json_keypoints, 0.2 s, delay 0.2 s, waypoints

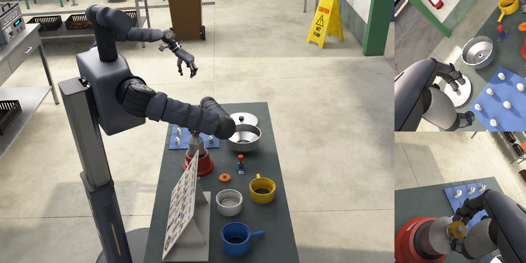R 402 29 213, -1 0 -100, -13 99 0, 23, tips 14 27 124, 24 64 125, 6 66 125, -10 41 64, -21 39 58. L 540 342 365, -2 -2 -100, -57 82 0, 47, tips 15 -15 124, 24 -78 126, 6 -78 126, -10 -40 66, -21 -39 60. Base. Camera -337 -1480 1336, 37 74 -55, 87 -49 -7
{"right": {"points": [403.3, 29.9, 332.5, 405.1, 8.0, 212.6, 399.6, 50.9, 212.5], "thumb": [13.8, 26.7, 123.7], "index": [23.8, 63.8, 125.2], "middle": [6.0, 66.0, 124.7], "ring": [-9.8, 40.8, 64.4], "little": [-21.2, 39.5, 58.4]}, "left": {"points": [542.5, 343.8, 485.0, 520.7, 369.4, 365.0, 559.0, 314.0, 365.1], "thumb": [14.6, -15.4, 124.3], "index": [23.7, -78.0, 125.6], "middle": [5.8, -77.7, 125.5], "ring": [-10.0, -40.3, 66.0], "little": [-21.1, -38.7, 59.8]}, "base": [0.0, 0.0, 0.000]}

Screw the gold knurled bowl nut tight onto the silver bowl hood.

{"right": {"points": [404.5, 30.5, 331.2, 396.8, 19.0, 211.4, 409.5, 39.1, 211.0], "thumb": [20.2, 53.7, 114.3], "index": [21.8, 50.8, 121.2], "middle": [5.3, 51.5, 118.9], "ring": [-9.7, 40.7, 60.1], "little": [-20.3, 40.5, 55.1]}, "left": {"points": [542.7, 343.6, 485.5, 520.8, 369.4, 365.5, 559.2, 313.9, 365.6], "thumb": [14.9, -15.0, 124.2], "index": [23.6, -78.1, 125.6], "middle": [5.8, -77.8, 125.6], "ring": [-10.0, -40.4, 65.2], "little": [-20.8, -38.7, 59.9]}, "base": [0.2, 0.0, -0.001]}
